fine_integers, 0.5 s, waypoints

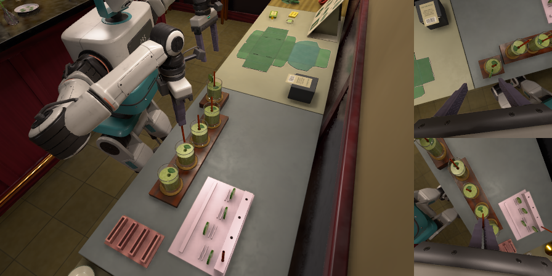R 358 -258 248, 1 -1 -100, 64 -76 1, 6. L 354 186 223, 16 -6 -98, -35 -94 0, 92. Camera 563 -727 760, -16 62 -77, 97 22 -3
35765,-25805,24843,29412,10751,67,592,35357,18644,22335,30486,-5459,2667,9153

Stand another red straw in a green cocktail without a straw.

35345,-25581,20281,29520,10776,7,700,35378,18643,22315,30485,-5458,2670,9153
